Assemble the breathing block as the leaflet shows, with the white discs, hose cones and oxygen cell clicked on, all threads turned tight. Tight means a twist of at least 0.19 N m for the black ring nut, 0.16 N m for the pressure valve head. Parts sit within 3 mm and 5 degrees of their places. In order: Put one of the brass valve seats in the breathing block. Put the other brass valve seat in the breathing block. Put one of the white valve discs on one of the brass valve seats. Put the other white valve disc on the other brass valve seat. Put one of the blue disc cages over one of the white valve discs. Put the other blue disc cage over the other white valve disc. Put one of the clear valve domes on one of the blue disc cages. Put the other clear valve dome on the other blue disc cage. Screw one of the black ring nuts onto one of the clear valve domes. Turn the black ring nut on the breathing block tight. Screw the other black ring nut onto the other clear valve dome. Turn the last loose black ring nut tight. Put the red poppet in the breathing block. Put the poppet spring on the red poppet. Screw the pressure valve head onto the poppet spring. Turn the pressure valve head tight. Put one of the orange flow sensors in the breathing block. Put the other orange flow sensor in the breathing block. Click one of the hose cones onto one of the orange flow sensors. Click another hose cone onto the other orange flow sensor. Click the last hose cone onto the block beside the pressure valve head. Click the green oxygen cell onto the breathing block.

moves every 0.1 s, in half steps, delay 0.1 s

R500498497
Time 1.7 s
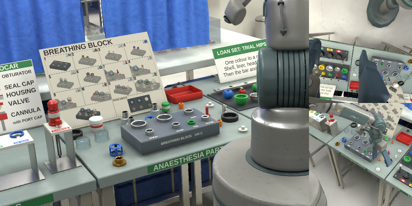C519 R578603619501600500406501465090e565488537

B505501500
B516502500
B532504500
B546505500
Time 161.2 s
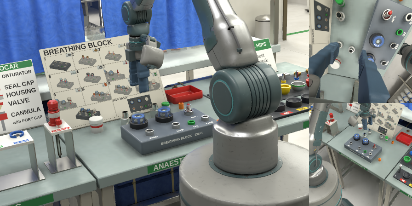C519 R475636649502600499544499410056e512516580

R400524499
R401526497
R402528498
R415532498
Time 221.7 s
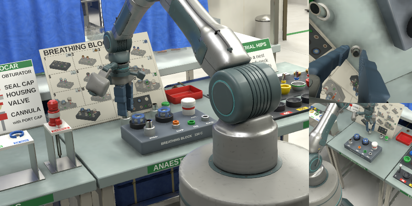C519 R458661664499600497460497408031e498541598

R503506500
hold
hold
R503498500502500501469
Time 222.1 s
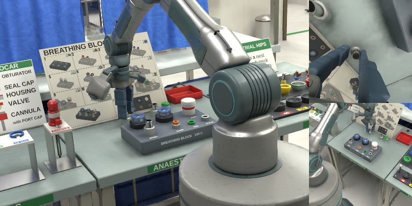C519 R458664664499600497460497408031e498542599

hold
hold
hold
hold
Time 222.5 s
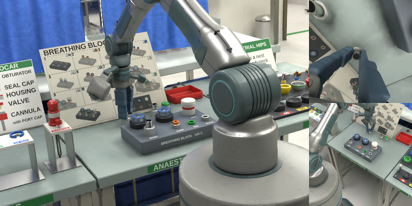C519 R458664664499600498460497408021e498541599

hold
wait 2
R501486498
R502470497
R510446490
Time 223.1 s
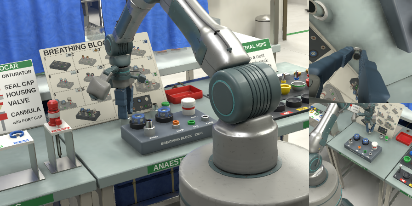C519 R458663664499600498460497408020e498541599

R520430480
R539420459
R561418440
R577420425
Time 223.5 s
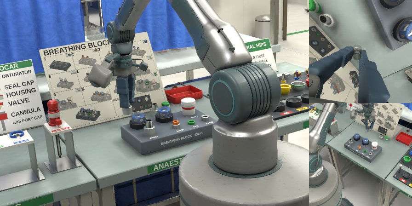C519 R462650660498600498460498408020e503531592

R584428415
R590444410
R595464406
R595490406497500498500
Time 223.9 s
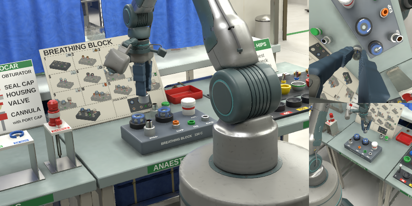C519 R479636644498600499460498408020e515513576

R591512408
R575534424
R557546442
R534542467
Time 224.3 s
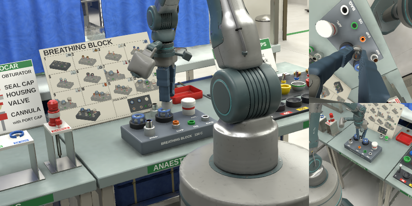C519 R497637625498600498461497408020e524505565

R516528485
R505510494
hold
hold
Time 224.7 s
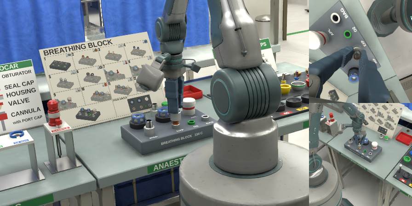C519 R501644621499600497461497408020e525506566

R501498498
hold
R500500500
R500504500
R501506498
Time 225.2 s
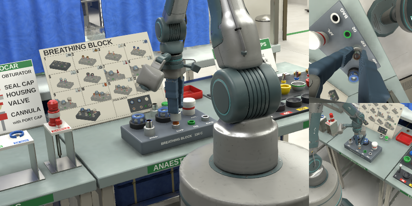C519 R501644621499600497461497408020e525506566

R501508498
R501508498
R500508497
R500508497
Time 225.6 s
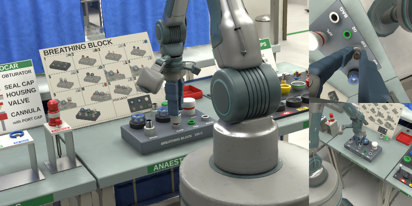C519 R501646621499600497461497408020e524506568

R501508498
R501508498
R501508498
R501508498
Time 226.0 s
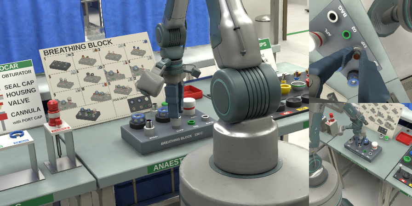C519 R501648621499600497461497408020e523507569

R501508498
R501504498
R501502498
hold
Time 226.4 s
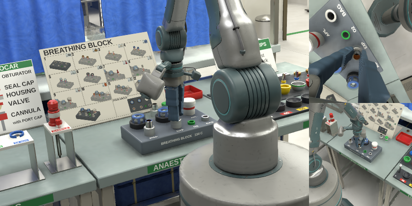C519 R501650621499600497461497408020e523508571

hold
hold
R500504500
R500512500
R501516498
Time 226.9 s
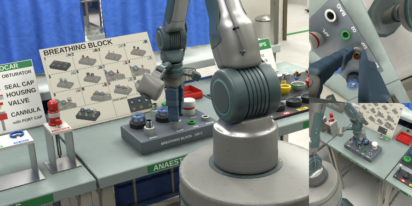C519 R501651621499600497461497408020e523508571

R501522498
R501524498
R501524498
hold
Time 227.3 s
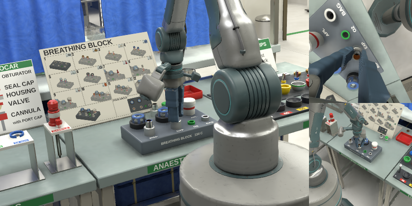C519 R501651621499600497461497408020e522509572

hold
R501514498
R501506498
R501502498
R501498498500500500510
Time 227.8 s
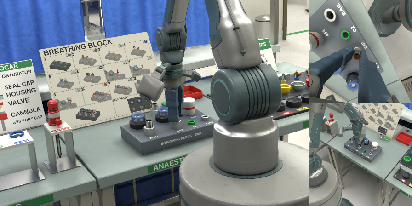C519 R501651621499600497460497408020e522509572

R501498498500500500508
hold
hold
hold
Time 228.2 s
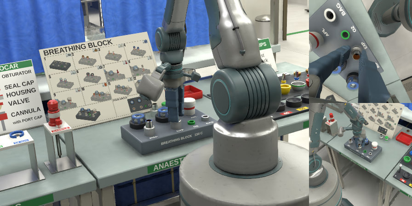C519 R501651621499600497460497408028e522508571

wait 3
R501490498
R501480498
R501458498
R499436502
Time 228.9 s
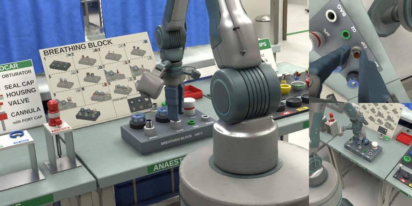C519 R501649621499600497460497408028e523508570

R497426515500494500500
R491434536500486500500
R484452563500478500503
R477472587500472500503
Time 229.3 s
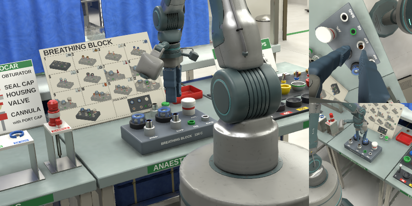C519 R500636625499600498465497406028e526504563

R474490600500466500500
R472500606500464500500
R474510604500464500500
R473520602502464501500
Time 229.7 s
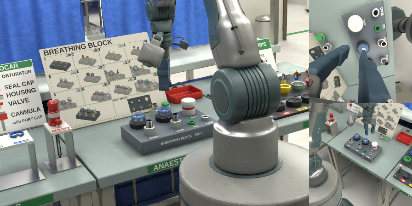C519 R494634648500600496490496401031e522511575

R474530600502464501500
R476538598503466500500
R476546591503470500500
R479552576503474500500
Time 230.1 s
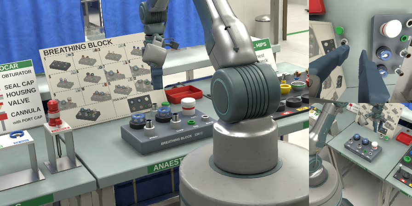C519 R489639666501600496513496401031e517524592

R486556557502480501500
R492558531503488502500
R498550513
R500534503503498500500
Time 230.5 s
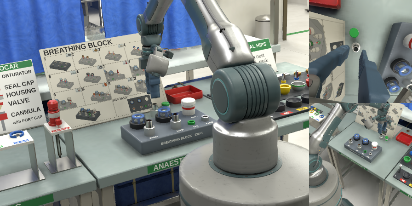C519 R486653679501600496528496404031e513538603

R500518500
hold
R500500497
hold
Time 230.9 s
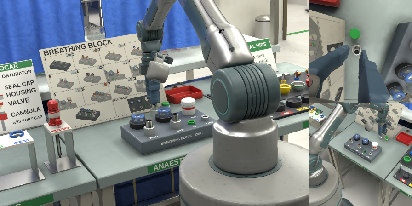C519 R486657680502600497529497404031e513541605

hold
R501502498
R502506497
R502514497
